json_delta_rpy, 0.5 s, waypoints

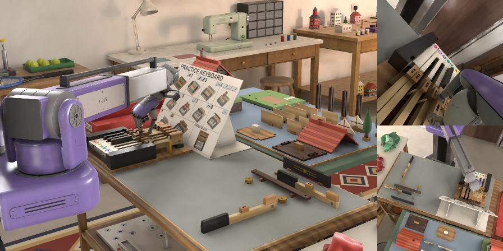R 503 536 80, 4 16 -99, -99 -9 -5, 6, tips 15 27 121, 15 64 122, 7 32 70, -8 29 65, -17 31 57. Base. Camera -153 -1214 714, 41 86 -31, 90 -44 -4

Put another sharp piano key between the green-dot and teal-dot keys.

{"arm": {"position": {"x": 0.8, "y": -0.1, "z": -7.2}, "rotation": {"roll": -0.4, "pitch": 0.7, "yaw": -0.1}, "grip": 0.08, "thumb": {"thumb_x": -0.1, "thumb_y": -1.4, "thumb_z": 0.2}, "index": {"index_x": 0.0, "index_y": 1.4, "index_z": 0.0}, "middle": {"middle_x": -0.1, "middle_y": 0.0, "middle_z": 0.5}, "ring": {"ring_x": -0.6, "ring_y": -0.7, "ring_z": 0.1}, "little": {"little_x": 1.0, "little_y": 0.0, "little_z": 0.0}}, "base": {"forward": 0.2, "left": -0.2, "turn_left": 0.0}}
